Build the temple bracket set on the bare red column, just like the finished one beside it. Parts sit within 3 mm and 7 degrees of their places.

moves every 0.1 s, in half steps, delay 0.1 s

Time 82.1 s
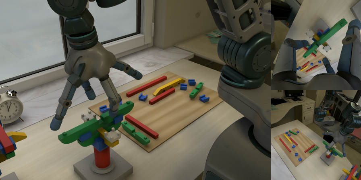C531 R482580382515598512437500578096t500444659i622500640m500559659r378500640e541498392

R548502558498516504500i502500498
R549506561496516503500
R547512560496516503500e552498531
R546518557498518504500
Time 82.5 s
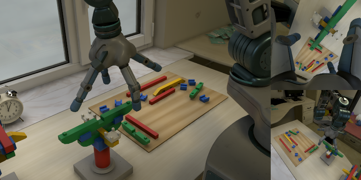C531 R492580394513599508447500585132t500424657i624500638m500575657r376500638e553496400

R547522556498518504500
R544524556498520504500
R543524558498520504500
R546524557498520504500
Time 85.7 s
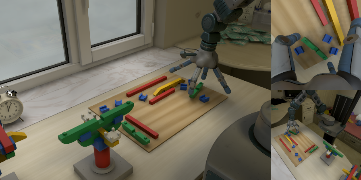C531 R565625483491599505552501585133t500424657i624500638m500576657r376500638e593508437

hold
R500500500
hold
hold
R502504501
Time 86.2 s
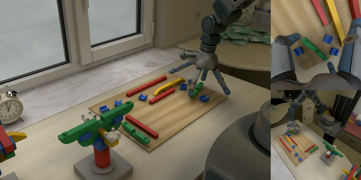C531 R564626483491599505552500585133t500424657i624500638m500576657r376500638e593508437

R501512503
R501518503
R499522502t500505500m500495500
R500518500
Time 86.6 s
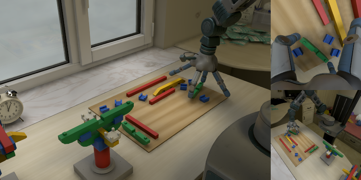C531 R565629484491599505552500585131t500425657i624500638m500575657r376500638e592510439

R500512500t500505500m500495500
Rt500505500m500495500
Rt500503501i499500501r501500501
Rt500503501i497500503m500495501r503500503
Rt500504501i495500504m500493501r505500504
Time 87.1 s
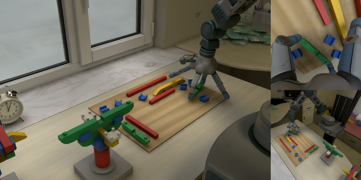C531 R565631484491599505552500585123t500429658i624500639m500571657r377500639e592510439

R500498500t500504500i495500504r505500504
R500488500i496500504r504500503
R496474495t500504500i493500505r506500505
R480458478r506500505
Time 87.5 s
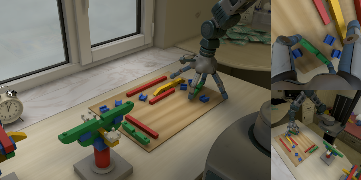C531 R565629484491599505552500585122t500430658i618500643m500571658r382500643e592509438

R460450457500502500500i497500502
R440452439i497500502r501500500
R432458428498504499500r498500498
R430460425498504499500r499500499
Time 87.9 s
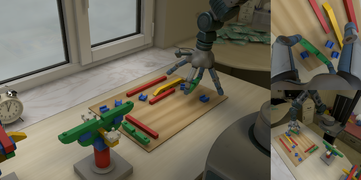C531 R555619474491599506553500585122t500430658i613500647m500571658r387500647e589501428

R428460424500504500500r502500501e482476449
R428460424500504500500e485484453
R430460425498506499500
R430460425497506501500
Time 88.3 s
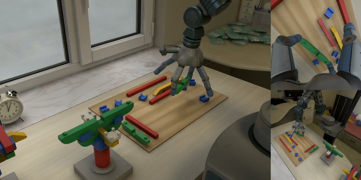C531 R540611458492599506556499583122t500430658i611500648m500571658r388500648e585497418

R428462424497506501500
R430460425498506499500
R427460425500508500500
R427460425500508500500
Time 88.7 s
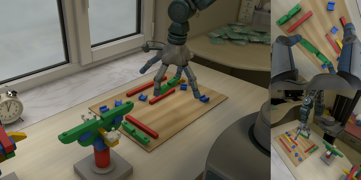C531 R524602442492599506561500579122t500430658i611500648m500571658r389500648e581494411

R430460425498508499500
R430460425498506499500
R428462424500506500500
R427462425500508500500
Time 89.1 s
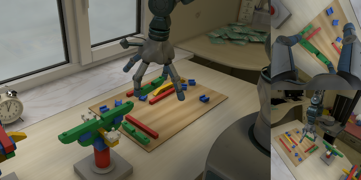C531 R509593425493600506565500576122t500430658i611500648m500571658r389500648e574493408

R427460425500508500500
R429460426499506502500
R430462425499504502500
R428464424500504500500e440516476
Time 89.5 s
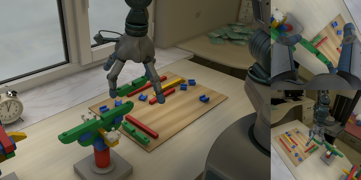C531 R493585409492599507569500572122t500430658i611500648m500571658r389500648e563493404

R426470423500504500500
R428486424500504500500
R430504427
R442520440500502500500
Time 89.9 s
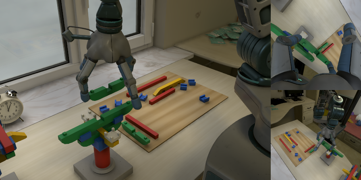C531 R477580393493600507572500570122t500430658i611500648m500571658r389500648e548497398

R456528455
R476528473
R491522488499500502500
R499512497
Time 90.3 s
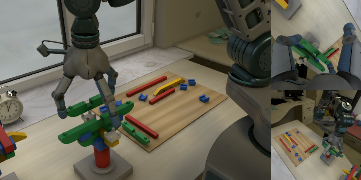C531 R469586385494600507572500569122t500430658i611500648m500571658r389500648e541501394

hold
hold
hold
hold
R499504502
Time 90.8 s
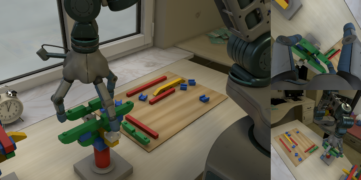C531 R469587384493600507572500569122t500430658i611500648m500571658r389500648e541501394

R501510503
R501514503
R501516503
R500514500
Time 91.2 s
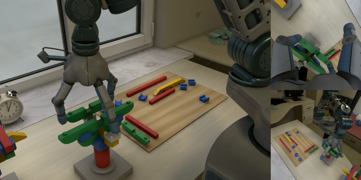C531 R469589385493600507572500569122t500430658i611500648m500571658r389500648e540501394

R500510500
hold
R500502500
hold
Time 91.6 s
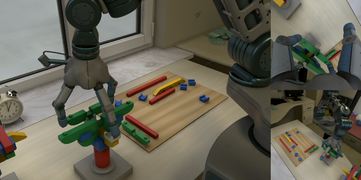C531 R469591385493600507572500569122t500430658i611500648m500571658r389500648e540501394

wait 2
Rt500502500m500497500
Rt500499500m500500499
Rt500498500m500502500
Rt500496500m500504500
Rt500496500
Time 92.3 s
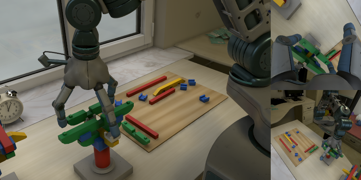C531 R469591385493600507572500569127t500427658i611500648m500573657r389500648e540502394

Ri504500498r496500498
Ri508500494r492500494
Rt500499500i509500493m500501500r491500493
R502492501i508500494r493500494
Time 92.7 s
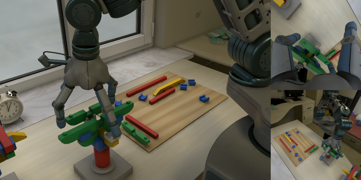C531 R469591385493600507572500569132t500425658i617500645m500575657r383500644e540502394

R502482501i505500495r495500495
R501466503t500512500i504500496m500488500r496500496
R503448504
R513446514500502500500t500511500m500488500
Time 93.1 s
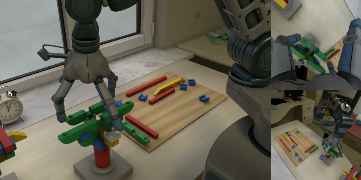C531 R469584385493600507572500569116t500433658i624500639m500568658r376500638e542500395

R527456529498502499500t500512500m500488500
R539470542497502496500t500512500m500488500
R543482546497502496500t500512500m500488500
R543492546497502496500t500512500m500488500
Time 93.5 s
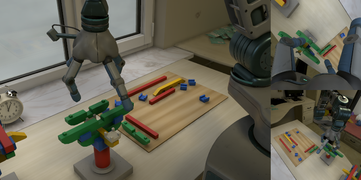C531 R477577393494600505573501568088t500447658i624500638m500554658r376500638e550496399

R545500547496502495500t500512500m500488500
R544508549496504495500t500512500m500488500
R542516548496504495500t500513500m500488500
R541520545496502495500t500513500m500488500
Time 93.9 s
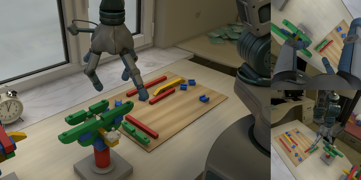C531 R486578403497600503575501566059t500462658i624500638m500540658r376500638e558495404

R543524546496502495500t500513500m500488500
R539530542497502496500t500512500m500488500
R532542533t500506500m500488500
R521552523498500499500t500504500m500494500
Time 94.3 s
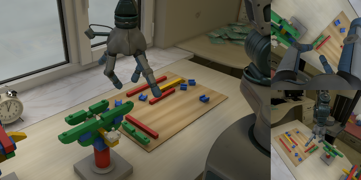C531 R494585412499600501575500566031t500477658i624500638m500526658r376500638e562494407

R515560515m500495500
R509564509t500505498i499500501m500496498r502500502
R504566505t500501499i499500500m500499499r500500501
R502564501i500500499m500499500
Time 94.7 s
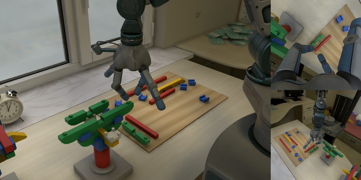C531 R497599414500600500575500566022t500480657i623500639m500521657r377500639e559497408

R501564503i501500499
R502564501t500499501
R502566501
R502564501
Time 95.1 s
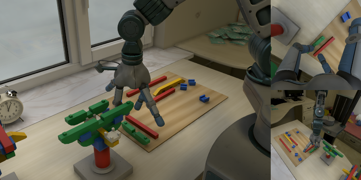C531 R497613414500600500575500566024t500479658i625500637m500521657r376500638e552501409

R503560504
R503548504
R502534501
R502518501
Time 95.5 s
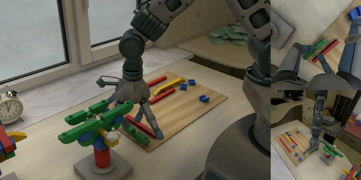C531 R497623415500600500575500566024t500479658i625500638m500521657r376500638e546505410

R502508501
R500502500
hold
hold
hold
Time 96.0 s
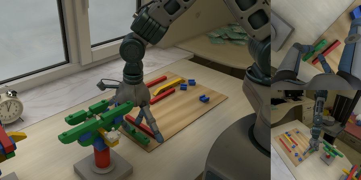C531 R497624415500600500575500566024t500479658i625500638m500521657r376500638e546506410

R502504501
R501512503500502500500
R501520503
R500522500
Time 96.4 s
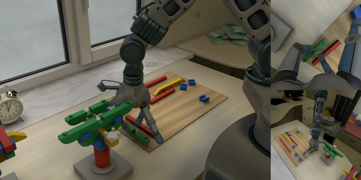C531 R498627415500600500576500565024t500479658i625500638m500521657r376500638e545507410

R500518500
R500510500
R500504500
hold
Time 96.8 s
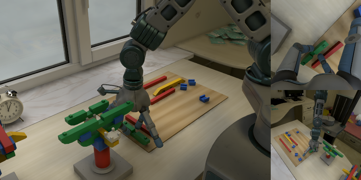C531 R498629415500600500576500565024t500479658i625500638m500521657r376500638e543508410

Rt500506500m500495500e515518497
hold
Rt500506500m500495500e513516498
Rt500505500m500495500e512514500
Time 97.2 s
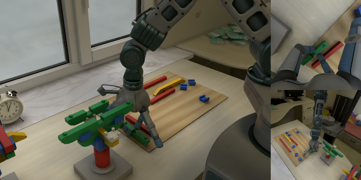C531 R498630415500600500576500565015t500484658i625500638m500518658r376500638e544509410

Rt500502499i499500501m500497499
Rt500504497i495500505m500493496r503500503
Ri493500506r505500505e510514499
Rt500506498i493500506m500492497r507500506
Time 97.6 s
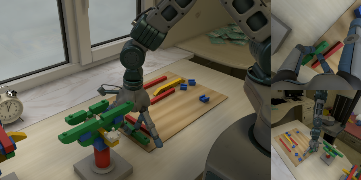C531 R498630415500600500576500565012t500485657i621500641m500516657r378500640e544509410

Ri494500505r506500505
Ri494500505
Rr504500503
R500498500i499500501m500492496r504500503
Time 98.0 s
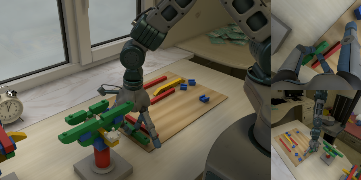C531 R498629415500600500576500565012t500486658i614500647m500516658r384500645e544508410

R500488500
R501472498500498500500r503500502
R499446493500488500500
R497424489498476499500
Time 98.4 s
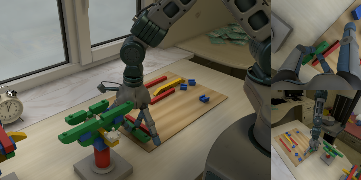C531 R498623415499600500574500568012t500486658i614500647m500516658r388500648e547505410

R494412485499468497500r503500502
R494408483501464498500
R494412481500462500500
R495418484498462499500
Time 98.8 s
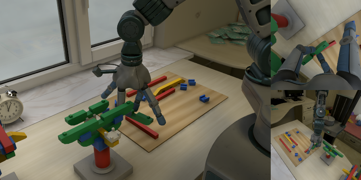C531 R496604411500600500554500584012t500486658i614500647m500516658r390500650e556498407

R494428485499462497500
R494438485499462497500
R495450484501462498500
R496458482500462500500
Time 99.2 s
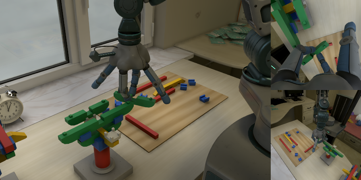C531 R495590408501600500528500596012t500486658i614500647m500516658r391500650e560494406

R494460478500464500500
R493458476499464497500
R491454467499462497500
R490456460501462498500
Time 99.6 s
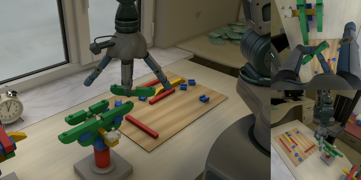C531 R494581402502600499500501600012t500486658i614500647m500516658r391500650e561493405

R487464449500462500500
R485478444500464500500
R483488440501464498500
R483496436501462498500
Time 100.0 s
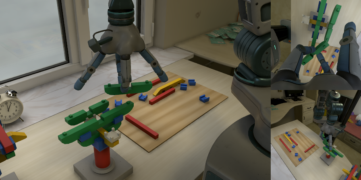C531 R491575391502600501472500596012t500486658i614500647m500516658r391500650e559493401

R483506431500462500500
R482514429498462499500e471520475
R481518426498464499500
R483522427500466500500
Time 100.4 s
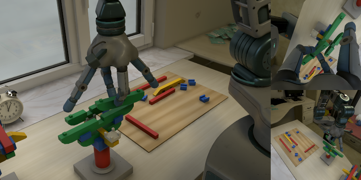C531 R487578376503600501447501585012t500486658i614500647m500516658r391500650e552496396

R481526435500470500500
R487530449500476500500
R495526472500484500500
R498520487499490502500
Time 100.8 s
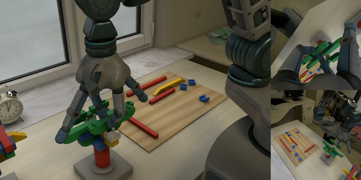C531 R484584365503600502432500573012t500486658i614500647m500516658r391500650e546498391

hold
hold
hold
hold
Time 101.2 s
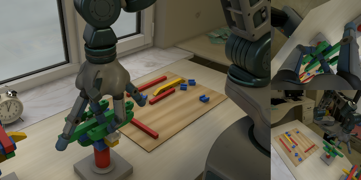C531 R484585364502600502431500572012t500486658i614500647m500516658r391500650e546498390

hold
R502504501
R501508503
R501510503
R502512501
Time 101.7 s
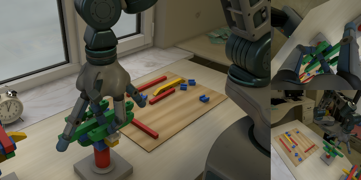C531 R484586365502600502431500572012t500486658i614500647m500516658r391500650e546498391

R500514500
R500512500
R500510500
R500506500
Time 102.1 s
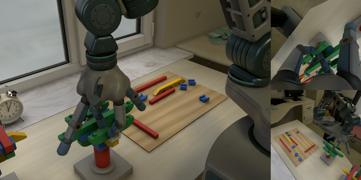C531 R484589365502600502431500572012t500486658i614500647m500516658r391500650e545499390

R500504500
hold
hold
hold
R500500500
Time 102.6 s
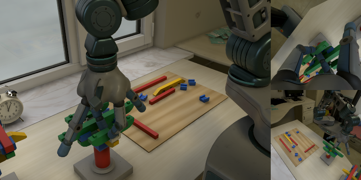C531 R484589365502600502431500572012t500486658i614500647m500516658r391500650e545499390

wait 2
Rt500502499m500496498
Rt500499500m500499500
Rt500498500m500502500
Rt500496500m500504500
Rt500493499i503500498m500506499r496500497
Rt500495499i506500495r491500493
Ri506500495m500502500r489500491
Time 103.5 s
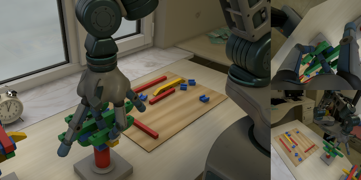C531 R484589365502600502431500572022t500479658i615500646m500521658r389500649e545499390

Rt500501500i506500495r490500492
R500494500t500501500i505500495m500499500r493500494
R500482500
R507466513
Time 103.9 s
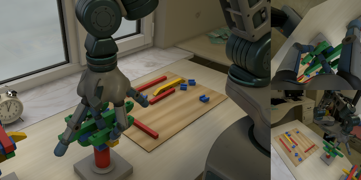C531 R484589365502600502431500572024t500479657i622500640m500522658r378500640e545498390

R516452536r499500499
R527456563i501500499
R536474584
R539494595r499500500
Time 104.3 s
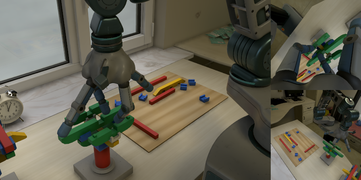C531 R488580374502600501431500572024t500479657i624500639m500522657r377500638e554495396

R542510598500502500500
R542520598
R540524597500500500500
R540524597499500502500
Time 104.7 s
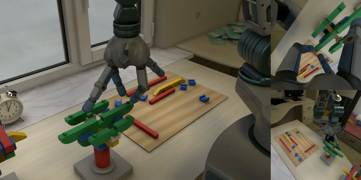C531 R497582395501600501431500573024t500479657i624500638m500522657r376500638e565493403

R540524597
R541526596499502502500
R539530595
R539534595499500502500
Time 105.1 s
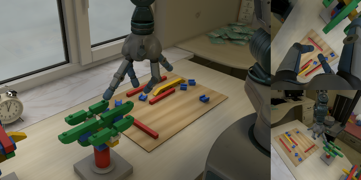C531 R506588416500600499431501573024t500479657i624500638m500522657r376500638e571493408

R540536593499500502500
R540540593e511518529
R538540592499502502500e509520533
R540538593
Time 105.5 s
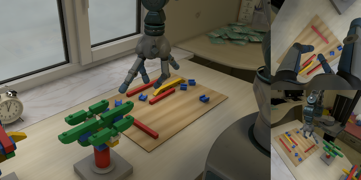C531 R515596436499600498431501573024t500479657i624500638m500522657r376500638e574496415

R537538594
R538540592501500503500
R538540592
R538538592501502503500
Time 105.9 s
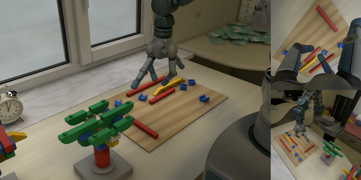C531 R523605455498600497432501573024t500479657i624500638m500522657r376500638e574500424

R538538592499502502500
R540538593
R540540593
R537538591
